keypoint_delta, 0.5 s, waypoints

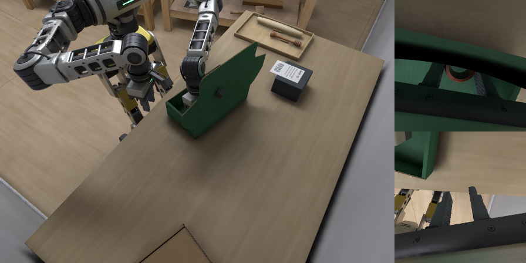R -153 636 515, 0 100 0, -28 0 -96, 30. L 24 759 552, 18 97 -19, -73 0 -68, 47. Base. Camera 1696, 0 84 54, 100 0 0

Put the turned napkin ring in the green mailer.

R500500500 L500515500506501507492501493
